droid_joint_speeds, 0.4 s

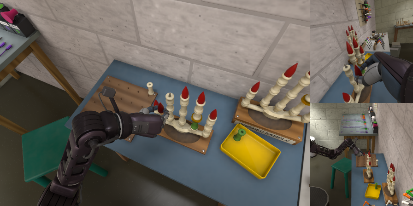R joints 49 -4 33 107 -56 -81 74, 519 -453 212, 70 -36 -62, -46 -89 -1, 6, tips 13 25 104, 13 51 105, 6 37 53, -8 35 48, -18 35 44. Torso joints 571. Base. Camera 270 -460 672, 51 4 -86, -6 -100 -8

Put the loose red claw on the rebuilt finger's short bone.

[0.41, 0.10, 0.09, -0.53, -0.22, 0.15, 0.12, 1.00, 0.000, 0.002, -0.002, 0.000, -0.003, -0.001, 0.000, 0.000, 0.000, 0.000, 0.000, 0.000, -0.001, 0.002, -0.002, -0.002, 0.000, 0.000, 0.000]
